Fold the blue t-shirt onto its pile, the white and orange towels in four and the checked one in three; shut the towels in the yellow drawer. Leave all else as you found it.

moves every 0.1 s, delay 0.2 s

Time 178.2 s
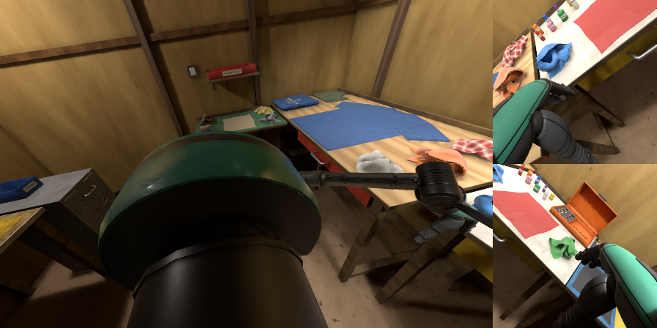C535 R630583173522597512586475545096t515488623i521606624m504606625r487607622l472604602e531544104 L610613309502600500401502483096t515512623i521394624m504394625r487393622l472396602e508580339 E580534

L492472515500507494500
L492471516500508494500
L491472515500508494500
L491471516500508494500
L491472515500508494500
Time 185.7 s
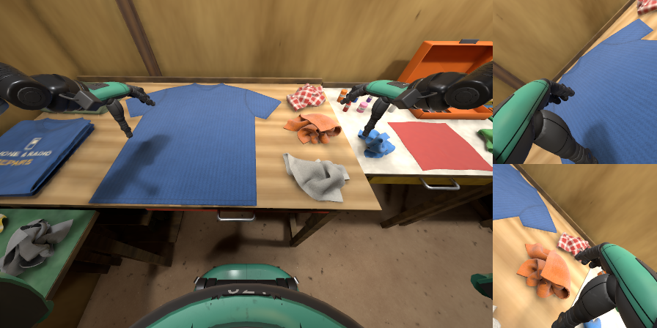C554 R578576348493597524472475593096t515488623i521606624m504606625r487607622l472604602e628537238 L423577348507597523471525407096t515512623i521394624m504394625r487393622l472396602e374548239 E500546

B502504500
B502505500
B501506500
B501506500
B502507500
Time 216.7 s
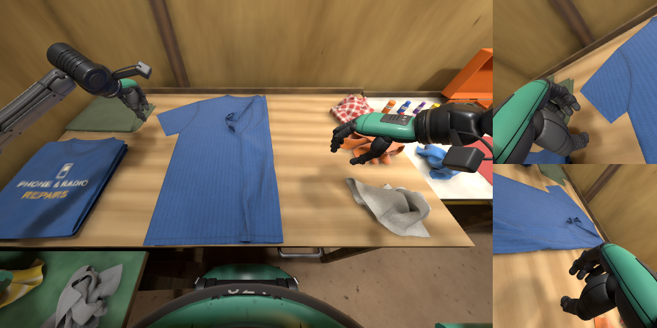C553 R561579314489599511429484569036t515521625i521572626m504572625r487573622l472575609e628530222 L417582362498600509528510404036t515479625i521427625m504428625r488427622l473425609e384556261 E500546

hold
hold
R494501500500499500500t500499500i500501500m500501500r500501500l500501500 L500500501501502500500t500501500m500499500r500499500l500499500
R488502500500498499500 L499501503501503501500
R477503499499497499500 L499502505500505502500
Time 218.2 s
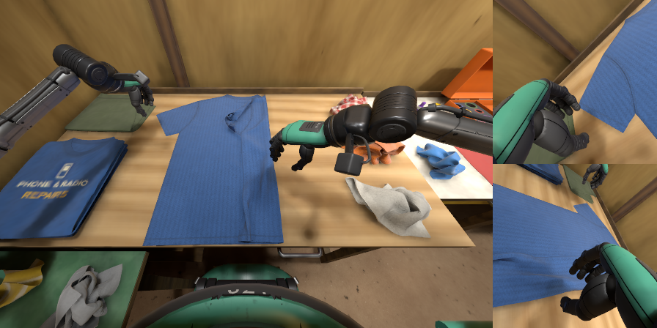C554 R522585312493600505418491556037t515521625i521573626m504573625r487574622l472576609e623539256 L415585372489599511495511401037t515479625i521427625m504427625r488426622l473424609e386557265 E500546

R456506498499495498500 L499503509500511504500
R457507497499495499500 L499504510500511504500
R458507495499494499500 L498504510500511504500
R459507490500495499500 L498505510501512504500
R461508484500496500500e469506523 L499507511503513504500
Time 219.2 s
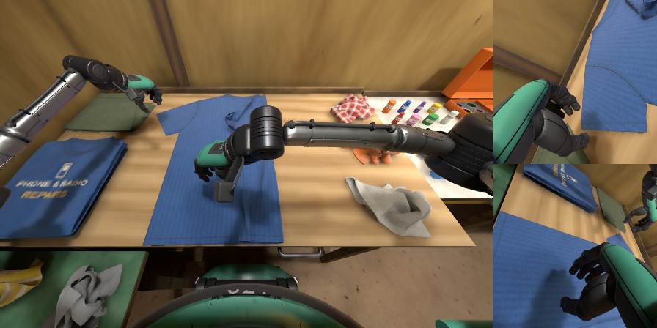C554 R478593301497600501408496540038t515521625i521573626m504573625r487574622l472576609e590549290 L413591384482596523450511414037t515479625i521427625m504427625r488426622l473424609e391558271 E500546

R464509478500496500500 L497510513503514505500
R464509478500496500500e462506508 L498510512503515505500
R464509478500496500500e462505506 L498510512502515505500
R465509478500496500500e462506503 L497509513502514505500
R466510479500496500500 L497510512503514504500
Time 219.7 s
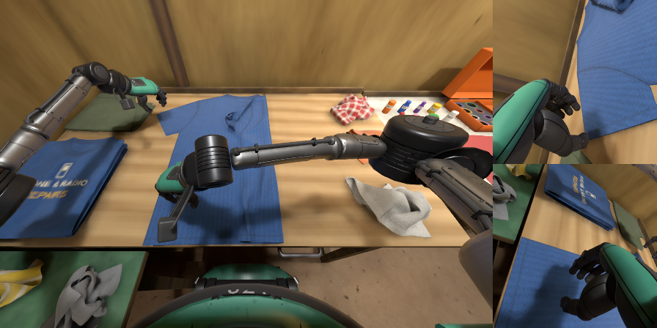C554 R459598289497600501406497533038t515521625i521573626m504573625r487574622l472576609e570554296 L412597391481593532428509431037t515479625i521427625m504427625r488426622l473424609e397559277 E500546

R470510482500497500500 L498511510503513504500
R475511485500497500500 L498512508502511504500
R485512490 L499513506501507502500
R493513495 L500514503
R498514498 L501516500
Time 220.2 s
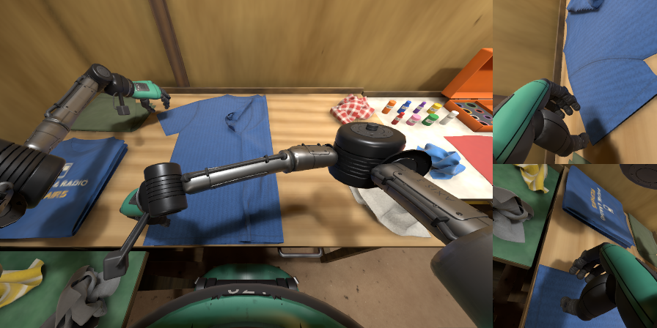C554 R443604280498600501404498527038t515521625i521573626m504573625r487574622l472576609e551558296 L411603397483590540414506450037t515479625i521427625m504427625r488426622l473424609e407557285 E500546

R500515500 L500516499
R501514500 L500515499
R501512500 L500512500
R501509500 L500509500
R500505500 L500506500
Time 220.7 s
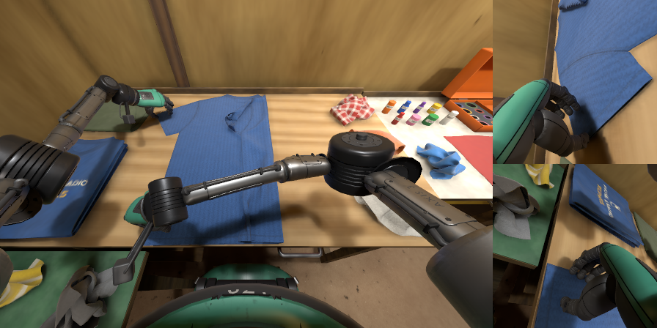C554 R442612279498600501404498527038t515521625i521573626m504573625r487574622l472576609e550562294 L411612397484590540413506450037t515479625i521427625m504427625r488426622l473424609e411558287 E500546

R500504500 L500505500500500501500i500499500
hold
Rt501499500 Lt502500500
Li501498500
Rt501500500i500498500m500499500r500499500l500499500 Lt502499499i501499500r500501500
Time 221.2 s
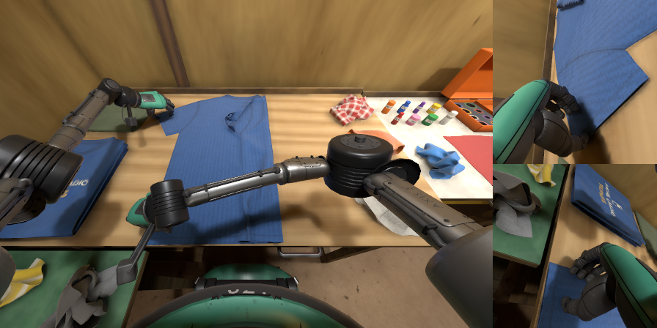C553 R442613279498600501404498527037t514521624i521573626m504573625r487574622l472576609e549563294 L411613398483590541413506450037t514480625i521428625m504427625r488426622l473424609e412559288 E500546

Rt501503500r500494500l500494500 L499505500500500499500t502497499i500501500r500505500l500505500
R501503501t501508499i500495499m500498499l500493500 L500505500500500498500t502492499i500503500m500502500r500506500l500506500
R502503501t502515497i499492498m500496499r500495500 L500505501500500498500t502482497i500508499m500504499
R502503501t503523494i499488497m500494498r500497500 L501505501t504472492i500514497m500507498
R502503500t503527491i499486496m500492498r500498500l500498500 Lt505469488i500517495m500509497r500502500l500502500
R502502500t502519493r500497500l500497500 L499504500t503480492i500514496m500508498r500503500l500504500
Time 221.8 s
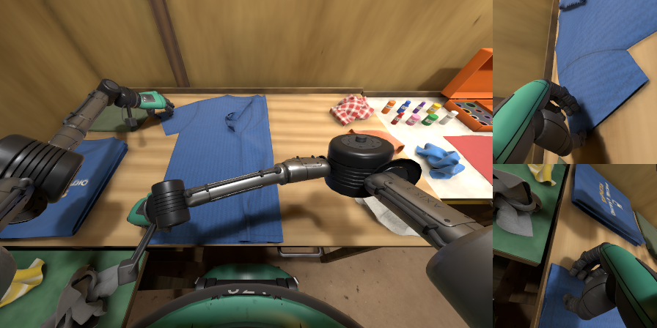C553 R443613279498600501404498527024t515529623i521566624m504570624r487568622l472569609e550563294 L411613398485590541414509450024t514469623i521431625m504429625r488432622l473430609e412559289 E500546

R502500499t501512496i500492498m500494500r500496500l500496500 L499503500t501491497m500506499r500504500l500505500
R502500499t501506498r500496500l501496500 Lt501496500i500509498m500503500r500504500
R502500500t501507498m500496500r500496500l501496500 L500504500i500510498m500503500r500504500l500503500
R502501500t501506499i500492499r500496500l500496500 L500504500r500504500l500503500
R502501500m500497500 L500504500i500510498m500503500l500503500
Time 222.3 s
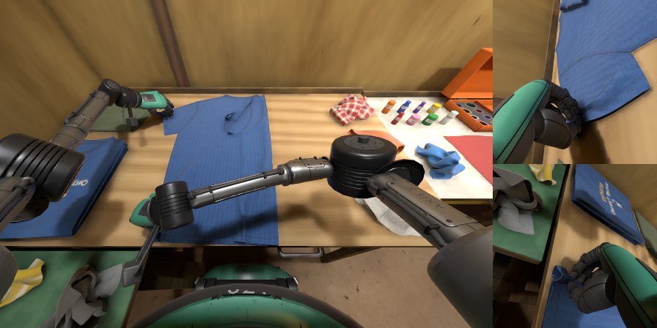C554 R444613279498600501404498527001t516545619i521560623m504562623r487562622l472565609e551563294 L412613398485590542414509450000t516453618i521438623m504438623r488437622l472435609e413559289 E500546

R502501500t500505498r500497500l500497500 L500504500r500503500l500503500
R502501500t501509497i500490497m500496500r500497500l500497500 Lt501489495i499512496m500504499
R502501500t501508497r500497500l500497500e501497501 L500505500t501489495i499512496r500502500l500502500
R502502499t501513495i499488496m501495499 L501505501t502484493i499515495m500505499
R502502499t501513494r500498500l500498500 Lt503483492i500516495r500501500l500502500
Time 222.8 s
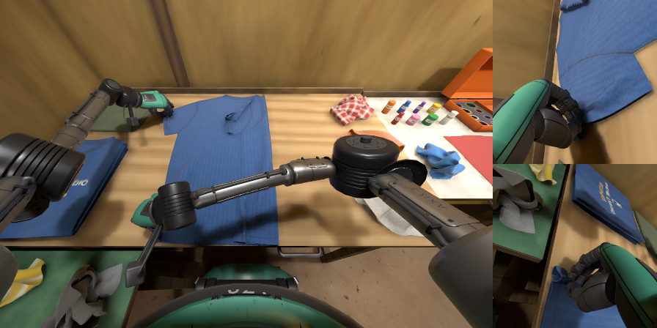C553 R445613279497600501404497527000t516544620i521559624m504559624r487558622l472560609e552563294 L412613399485590542414509450000t516454619i520439624m504441623r488441622l472439609e413558289 E500546

R503502499t502520490i499484494m501494498 Lt503482491i500517494m500505499r500502500
R503502500i499483494r500498500 L501505500t503481490i500518493m501505498l500502500
Rm500494498l500499500 Lr500502500l500502500
Rt502519491r500498499l500499500 L501505500t502481491r500502500
R501502501t503521489i500482493m500493497l500498500
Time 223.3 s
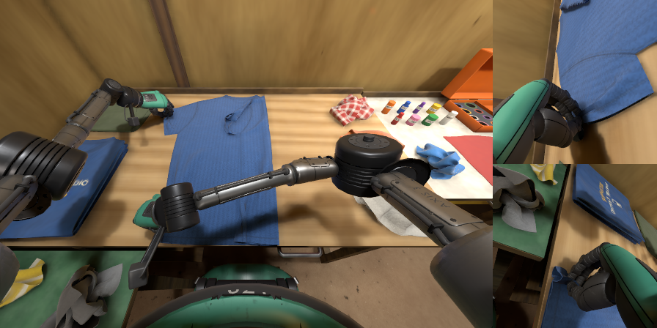C553 R446613278497600501404497527000t516545621i521559625m505558624r487556622l472557609e553563295 L413613399485590542414509450000t516453620i521440625m504445623r488443622l472442609e414558290 E500546

Rt503523488i500481492m500493497r500498500 Lt502480490i499519493m500504499
Ri500480492m500492497r500498500 Ll500501500
Rt503524488 Lt503480489i499520492r500501500
Rl500499500 Lt503479489i500521492m500505498l500502500
Rt503524487r500498500
Ri495481492m501492496l501499500 Lr500501500
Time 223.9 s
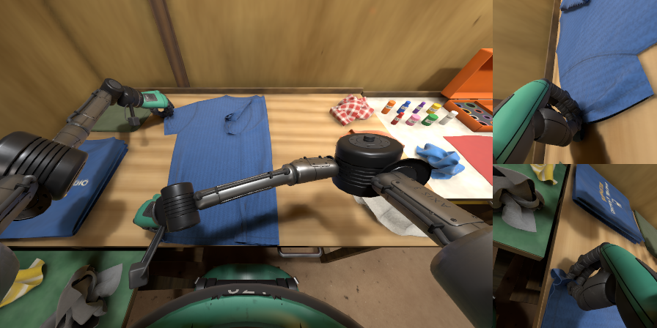C553 R446613278497600501404497527000t517545621i524557625m504556624r487553622l472555609e554563295 L413613399485590542414509450000t516453620i520439625m505445623r488445622l472443609e414558290 E500546

Lt502479489i497521492m500504499
L500507499499500501500r500501500l501501500
Rt503524487m500492497l500499500 Lr500501500
Lt503478488i498521491m500504498r500501500
R501502501i497480492 L500505500i498522491r500501500l500501500
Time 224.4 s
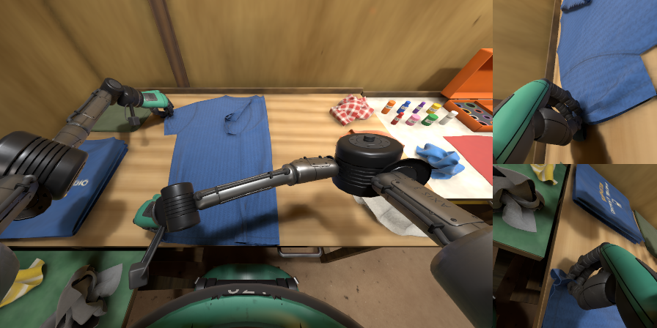C553 R446613278497600501404497527000t516546621i522558625m504556624r487552622l473554609e554563295 L413612399485590542414509450000t516453620i522440626m504448623r488447622l472445609e414558290 E500546

R501501501 L502503499
R502498502t504525487r500499499 L505498499
R503495502i502479491m502492496r500498499l500499500 L509490499t504477488
R504493501 L513483499t504480490i500521492m500503499r500501500
R504491500i503478491 L515480498t503487495i500517495m500501500e489498494
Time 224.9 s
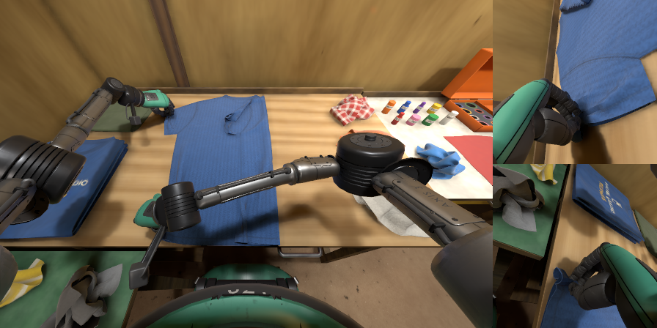C554 R447612278498600501404498527000t513546621i517558626m503555625r487552622l473553609e554562294 L415612399485590541414508450000t515452620i520440626m504448623r488448622l473446609e413559288 E500546

R504490500 L516479498t502494498i501513496m500500501l500501500
R504491500m501491496 L514481498i500514496r500501500
R503493500t506526486 L511485499t502492497m500501500r500501500l500502500
R502495501 L508490500
R501497501 L505494500
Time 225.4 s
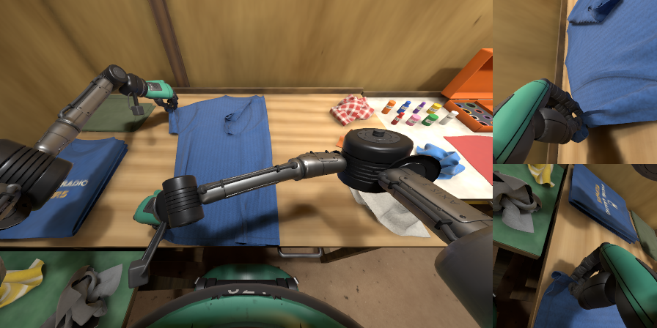C554 R449608278498600501404498527000t513546621i517559626m503556625r487551621l472552609e556561295 L422602398484590541414508450000t515453622i521440627m504448624r488449622l472447609e408559285 E500546

Li499514495r500501500
hold
hold
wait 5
R501499500 L503497499
R502498500 L506494499
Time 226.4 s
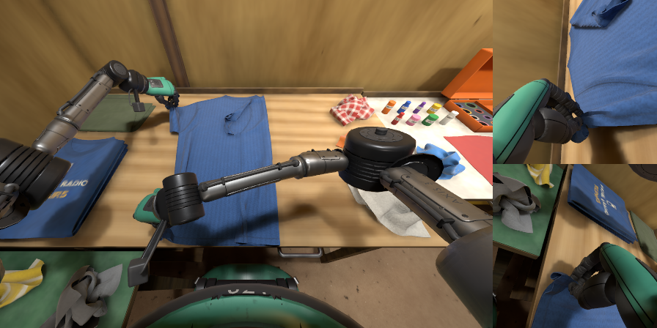C554 R449607279498600501404498527000t513546622i517559626m503556625r487551621l472552609e557560295 L424599398485590541414508450000t515453622i521440627m504448624r488450622l472448609e408558285 E500546

R503496500 L510490500
R504495499 L513486500
R504494500 L517482500
R505494500 L518481500
R505494500 L519481500
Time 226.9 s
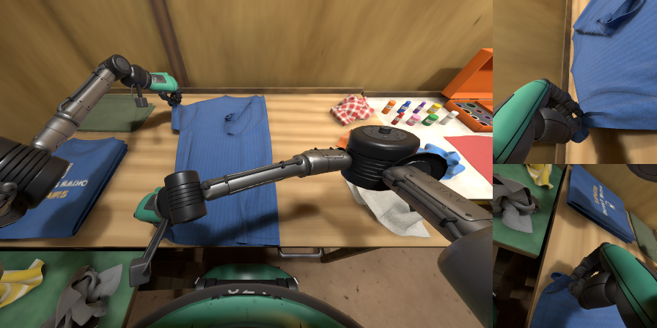C554 R451605279498600501404498527000t513546622i517559626m503556625r487551621l472552609e558559296 L429595398485590541414508450000t515453622i521440627m504448624r488450622l472448609e407558285 E500546

R505494500 L520481500
R505494500 L521481500
R506494500 L521482500
R506495500 L522483499500501499500
R506496501 L522485499
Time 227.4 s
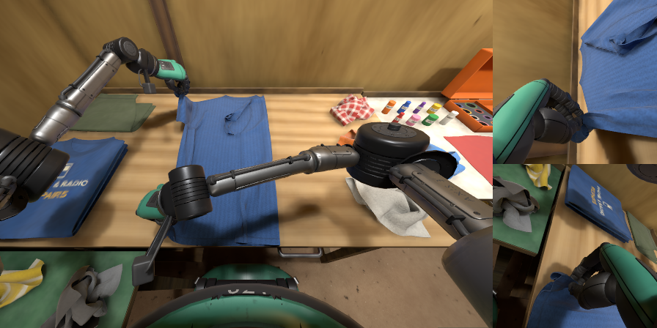C554 R453602279498600501404498527000t513546622i517559626m503556625r487551621l472552609e560558296 L439585398484590541414508450000t515453622i521440627m504448624r488450622l472448609e409555287 E500546

R507496501 L523487500501502499500
R507496500 L524488500
R507497500l500499500 L524489500500502500500e507493506
R507497500e506495501 L524490500500502500500
R507498500 L524494500500502499500
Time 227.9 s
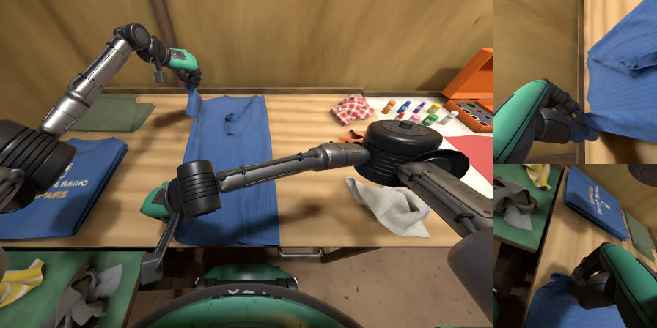C554 R457600279498600501404498527000t513546622i517559626m503556625r487551621l472552609e564557296 L452577398487590542413509452000t515453622i521440627m504448624r488450622l472448609e412553290 E500546

R507499500 L524498499
R506501500 L524504499
R506502500 L523508500
R506503500 L523511500501501500500
R506503500 L523513500
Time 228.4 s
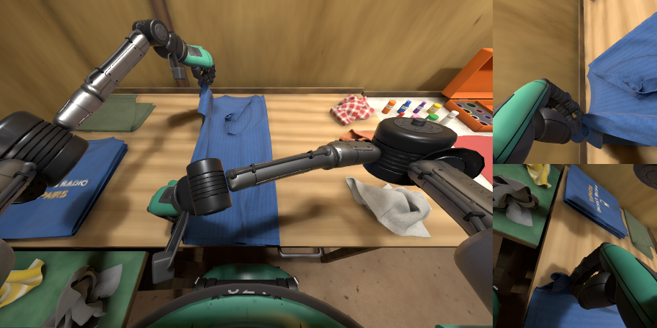C554 R460600280498600501404498527000t513546622i517559626m503556625r487551621l472551609e567555296 L465576398488590542412510454000t515453622i521440627m504448624r488450622l472448609e417552293 E500546

R505503500 L523514499
R505503500 L523514499
R506504500 L523514500
R506504500 L522515500
R505504500499499501500 L521516499500500499500
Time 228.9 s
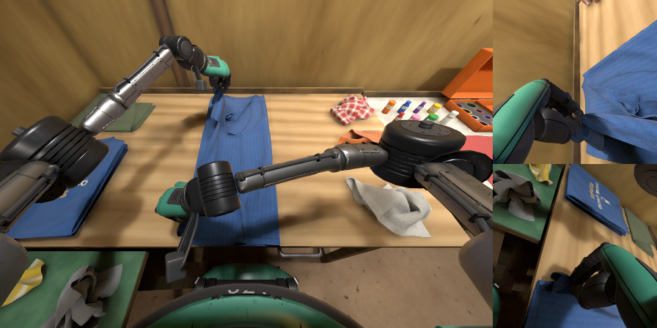C554 R463602280498600501404498527000t513546622i517559626m503556625r487551621l472551609e571556295 L477584398488590543411510455000t515453622i521440627m504448624r488450622l472448609e423555294 E500546

R505505500498498502500 L520517499501500498500
R505506500498496504500 L519518500
R505507500497495506500 L519519500501500498500
R505508500497495506500 L518520499502500497500
R505508501497495506500 L517520499502500497500
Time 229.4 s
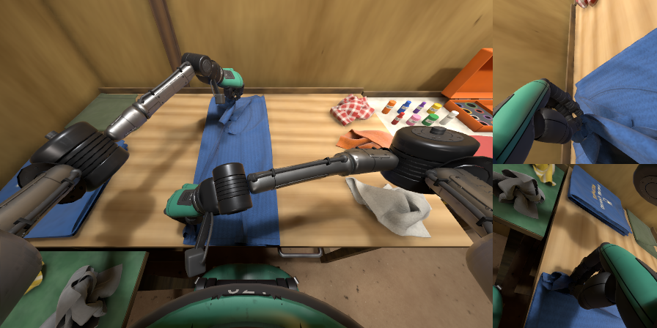C554 R466605280493600498403494523000t513546622i517559626m503556625r487550621l472551609e576558293 L488593398490590543411512455000t515453622i521440627m504448624r488450622l472448609e430558295 E500546

R505508501497495506500 L516520499501500498500
R505508500496496506500 L517520499501500498500
R504507500497496505500 L516518500502500497500
R504506500497496505500 L514516500
R503504500498497504500 L510511500501500498500
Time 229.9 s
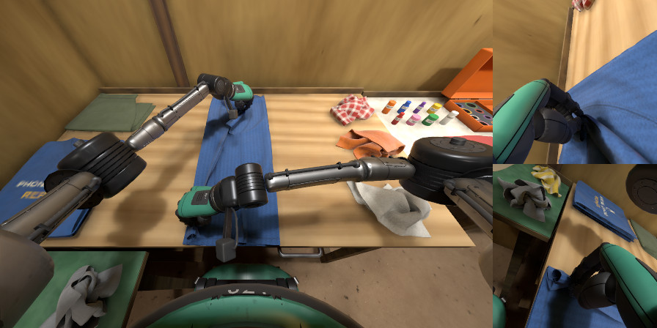C554 R468609280483598491402484515000t513546622i517559626m503556625r487550621l472551609e584560289 L497604398494589546412517455000t515453622i521440627m504448624r488450622l472448609e436563294 E500546

R502503500 L506508499
R501501500499499501500
L501501500
R500500500500500500500
hold
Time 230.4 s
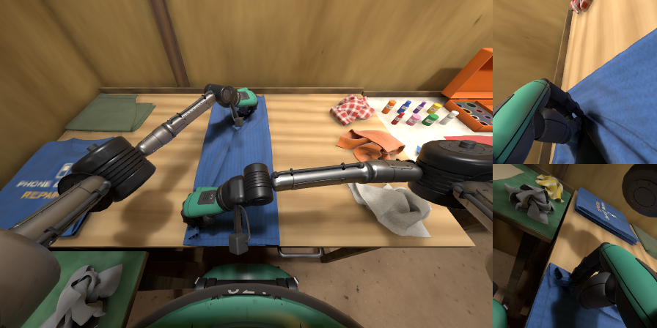C554 R469610280478597487403480512000t513546622i517559626m503556625r487550621l472551609e587560287 L501609398496588547413520456000t515453622i521440627m504448624r488450622l472448609e440565293 E500546

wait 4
R501500500 L501499500
R503500500t505520490i503481493m502494497r500503501l499503501 L502499500t501496498i499510496m500498500r499497500l499497500
R504500500t503500498i503496497m501505499r500512501l499511501 L504500500t500509501i500499498m500491501r499489500l499491501
R504500499t501481502i503510499m501512500r500517501l499519501 L504500499t500522502i500489499m500487501r500476502l500482501
R503500499t500476502i501514499m500516500r500519500l501518500 L504500499t500524502i500486499m500483501r500483500l501480500
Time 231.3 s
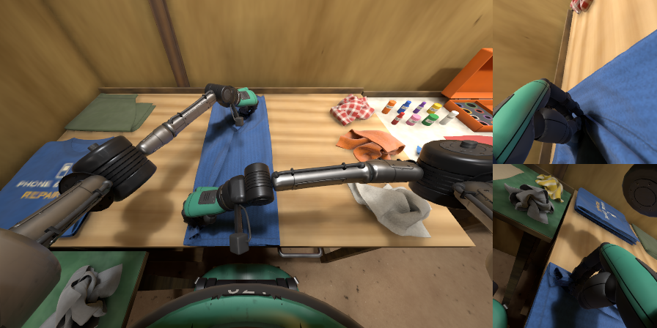C554 R469610280478597488403480512000t514546622i518559626m503556625r487551621l472552609e588560287 L502609398496588547413520456000t515454622i521440627m504448624r488450622l472448609e441565293 E500546

R503500500t500474503i501516500m500514501l501512499 L504500500m500487501r501491499l501486499
R504499500t500488501i500508500m500507500l501507499 L504500500r500496498
R504499500i500502500m500502500 L504499500i500499500l500497499
R504499500t500501500 L504499500r500497500l500499500
R503500500 L504499500
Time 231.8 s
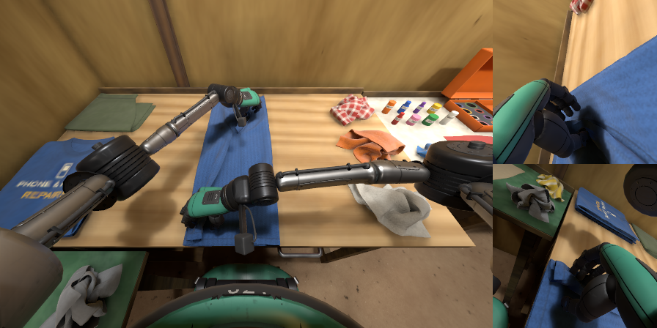C554 R471610280479597488403480512038t515520624i521574625m504573625r487572622l472573609e590559286 L504609398496588547413520456035t515478624i521428625m504429625r487430622l472426609e443565294 E500546

R503500500i500499500 L503500500
R503499499 L503500500
Rt500501500
R501500500
hold
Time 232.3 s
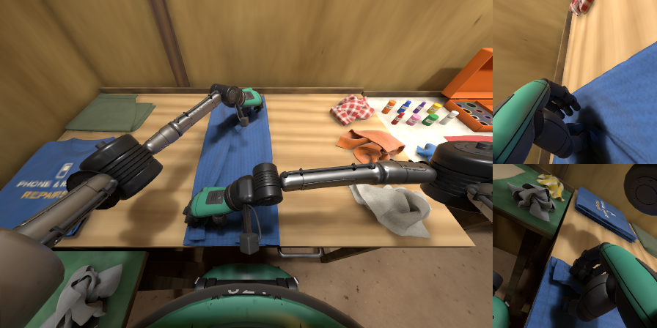C554 R473610280478597487403480512037t515521624i521572625m504573625r487573622l472575609e592559286 L506609398496588547413520456036t515479624i521428625m504428625r487427622l472425609e444564294 E500546

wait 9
R501499500 L501499499
R504500500500499499500 L503499499501500499500
R507500500499499499500 L507500500501500498500
R510500500498499499500e507491499 L509500500501500498500
R513500500498498499500 L511500499501500497500
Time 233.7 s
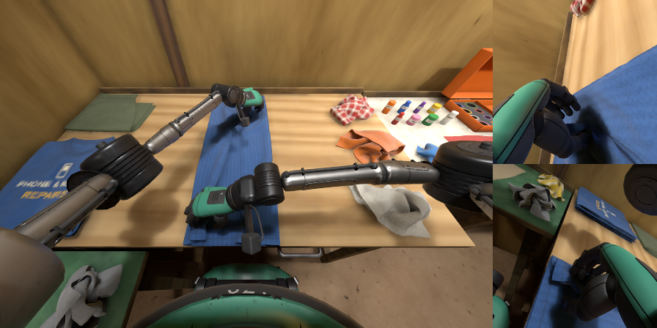C554 R474610280479597488403480511036t515521624i521572625m504573625r487573622l472575609e592558285 L506609398497588547413521456036t515479624i521428625m504428625r487427622l472425609e444564294 E500546

R514500500498498498500 L512500499502500497500
R514500500498498498500 L513501499502500497500
R514499501498498498500 L512499499502500497500t500499501
R515496501498498499500 L510495498501500497500e500499501
R515492501499498499500 L508489496501500498500t501499501
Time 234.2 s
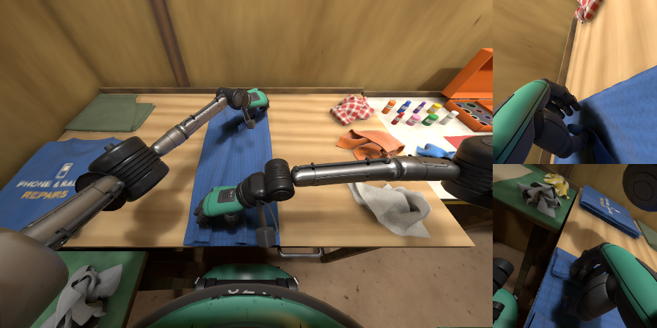C554 R481611280482597484402483509036t515521624i521572625m504573625r487573622l472575609e597554284 L513609398501587549414526456036t515479624i521428625m504428625r487427622l472425609e448565293 E500546

R515486503 L504481492
R515481505 L500475488
R517481505499501499500 L492474484499499499500t500500499
R519483506 L484477482497497499500
R520487506499501498500 L475482480495496499500
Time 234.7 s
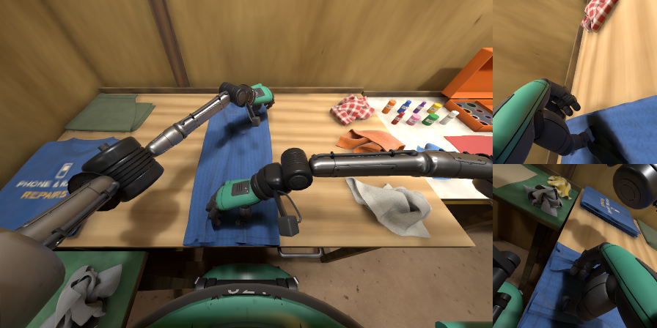C554 R489605281484597482401485507036t515521624i521572625m504573625r487573622l472575609e604549280 L516601394504586551415529457035t515478625i521428625m504428625r487427622l472425609e443565293 E500546

R521490507500502497500 L469485478494495499500
R522491507500503497500e514488486 L466487476493495498500
R522491507 L465487476493494498500
R522491507499502498500 L464487476493494499500
R523492507499502497500 L464487476493495499500
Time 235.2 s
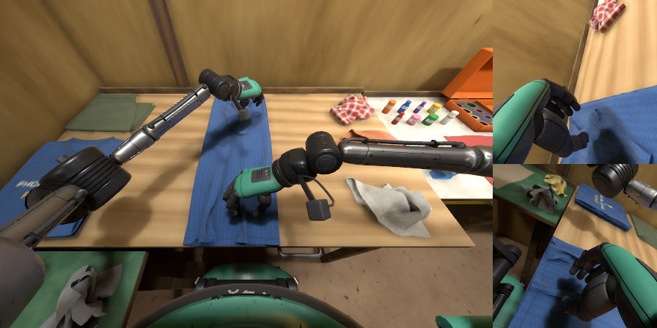C554 R500598285487597482401488511036t515521624i521572625m504573625r487573622l472575609e612543273 L503592383503590544419528448035t515478624i521428625m504428625r487427622l472425609e426568289 E500546

R523492507500502497500 L464487476493495499500
R522491507500502497500 L465488476493494499500
R520492506499502498500 L468488478494495499500
R517493505499502498500 L471489480494496499500e475492487
R513495504500502498500 L479493486495497499500e482492490
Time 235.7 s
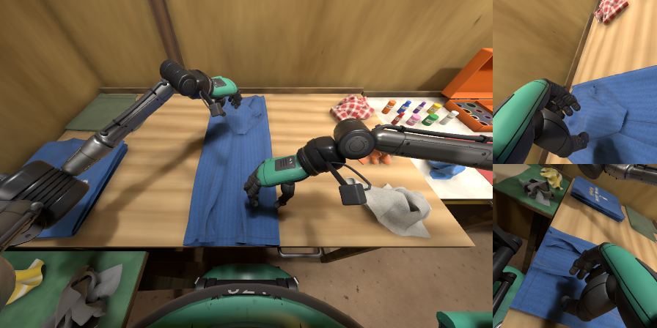C554 R513594289490598482401493515036t515521624i521572625m504573625r487573622l472575609e619540264 L484585370501594534426523437035t515478624i521428625m504428625r487427622l472425609e409568281 E500546

R509497503 L486495491497498500500
hold
L498500499499499500500
hold
hold
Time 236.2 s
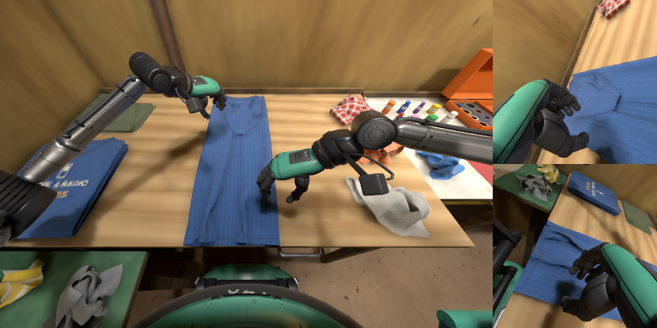C553 R519592291491598482402495517036t515521624i521572625m504573625r487573622l472575609e621538259 L474582363500596528429520432035t515478624i521428625m504428625r487427622l472425609e400566276 E500546

R500499500 E502499
E516495
E544489
E578481
E609473
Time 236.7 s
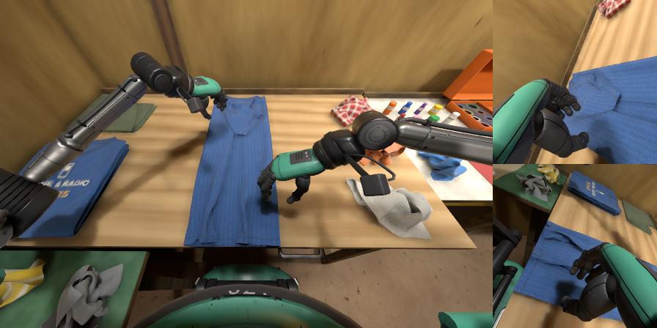C553 R520592291491598482402495518036t515521624i521572625m504573625r487573622l472575609e622538257 L476582363501596528429520432035t515478624i521428625m504428625r487427622l472425609e401566277 E501546

E631467
E639465
E633467
E613472
E581480
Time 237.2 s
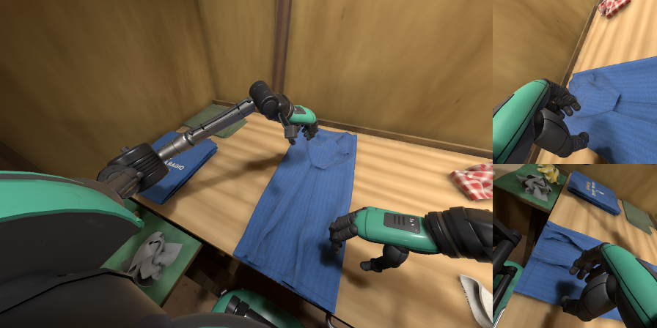C544 R549595270483598489426495567036t515521624i521572625m504573625r487573622l472575609e618542188 L549585355515596523404520480035t515478624i521428625m504428625r487427622l472425609e441569321 E533538

hold
hold
hold
hold
hold
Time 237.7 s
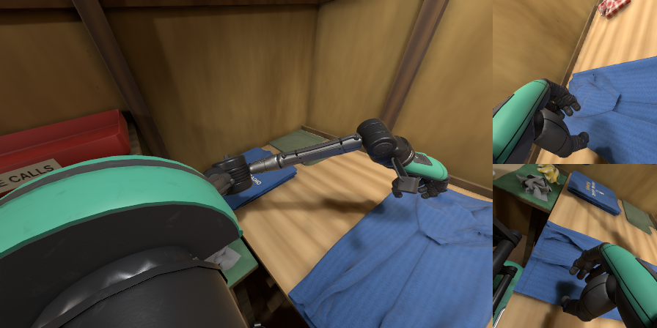C536 R561598245480598497460495592036t515521624i521572625m504573625r487573622l472575609e591545142 L597588323523596515404520521035t515478624i521428625m504428625r487427622l472425609e484572336 E557532

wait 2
E496501
E476506
E445515
E410525
E382533
